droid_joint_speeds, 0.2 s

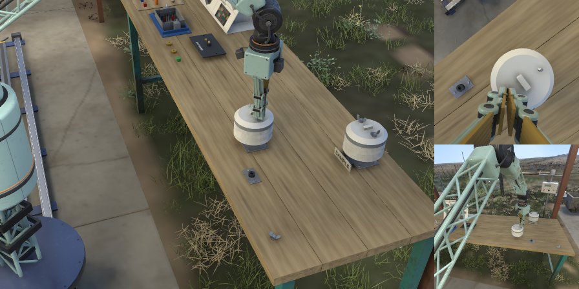R joints 57 49 84 0 47 27, 515 -749 158, 0 0 -100, 99 11 0, 3. Torso joints 170. Base. Camera -789 -1374 1201, 66 40 -63, 52 -85 1

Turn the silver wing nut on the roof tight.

[0.00, 0.00, 0.00, 0.00, 0.00, 0.01, 0.76, 0.000, 0.000, 0.000, 0.00]
